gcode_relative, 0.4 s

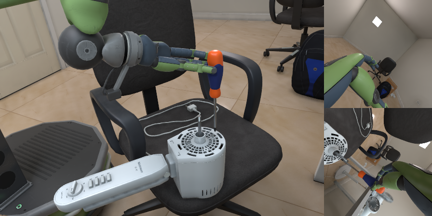R 39 -800 781, 32 -93 -17, 91 35 -23, 20, tips 27 49 145, 24 87 145, 6 82 147. L 532 -86 1015, 38 -88 -27, -92 -36 -12, 118, tips 15 27 141, 23 -110 144, 6 -110 144. Camera -432 -980 987, 72 47 -52, 50 -86 -10

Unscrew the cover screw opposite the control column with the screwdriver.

T1 G91 G1 X6.0 Y12.2 Z0.0 A0.1 B0.2 C-32.2 S5.6
